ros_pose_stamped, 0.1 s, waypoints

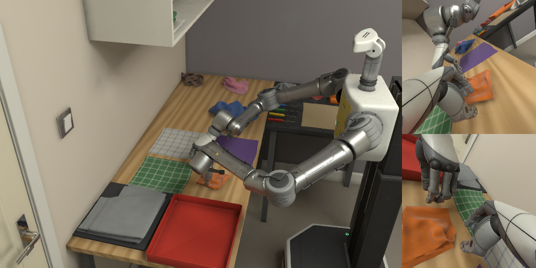R 725 24 56, 1 1 -100, 86 52 1, 35, tips 14 25 134, 25 76 136, 6 77 135, -11 77 131. L 681 167 58, 0 -14 -99, -4 99 -14, 33, tips 15 -26 134, 25 -75 135, 7 -75 135, -11 -75 131. Base. Camera 493 1594 1195, 13 -84 -53, -99 -15 0
right_pose: {position: {x: 0.7253, y: 0.0245, z: 0.0560}, orientation: {x: 0.492, y: 0.871, z: 0.004, w: 0.001}}
right_gripper: {position: 0.0354}
right_thumb: {thumb_x: 0.0143, thumb_y: 0.0249, thumb_z: 0.1343}
right_index: {index_x: 0.0246, index_y: 0.0764, index_z: 0.1358}
right_middle: {middle_x: 0.0064, middle_y: 0.0768, middle_z: 0.1352}
right_ring: {ring_x: -0.0114, ring_y: 0.0766, ring_z: 0.1314}
left_pose: {position: {x: 0.6809, y: 0.1666, z: 0.0584}, orientation: {x: -0.018, y: 0.997, z: -0.069, w: 0.001}}
left_gripper: {position: 0.0326}
left_thumb: {thumb_x: 0.0145, thumb_y: -0.0260, thumb_z: 0.1340}
left_index: {index_x: 0.0253, index_y: -0.0749, index_z: 0.1353}
left_middle: {middle_x: 0.0068, middle_y: -0.0747, middle_z: 0.1353}
left_ring: {ring_x: -0.0114, ring_y: -0.0754, ring_z: 0.1315}
base: {forward: 0.0000, left: 0.0000, turn_left: 0.000}

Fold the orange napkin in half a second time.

right_pose: {position: {x: 0.7233, y: 0.0242, z: 0.0560}, orientation: {x: 0.492, y: 0.871, z: 0.004, w: 0.002}}
right_gripper: {position: 0.0311}
right_thumb: {thumb_x: 0.0143, thumb_y: 0.0279, thumb_z: 0.1333}
right_index: {index_x: 0.0246, index_y: 0.0734, index_z: 0.1348}
right_middle: {middle_x: 0.0063, middle_y: 0.0758, middle_z: 0.1352}
right_ring: {ring_x: -0.0114, ring_y: 0.0756, ring_z: 0.1314}
left_pose: {position: {x: 0.6832, y: 0.1650, z: 0.0584}, orientation: {x: -0.015, y: 0.998, z: -0.068, w: 0.002}}
left_gripper: {position: 0.0332}
left_thumb: {thumb_x: 0.0146, thumb_y: -0.0258, thumb_z: 0.1341}
left_index: {index_x: 0.0255, index_y: -0.0754, index_z: 0.1354}
left_ring: {ring_x: -0.0114, ring_y: -0.0758, ring_z: 0.1309}
base: {forward: 0.0001, left: 0.0003, turn_left: -0.001}
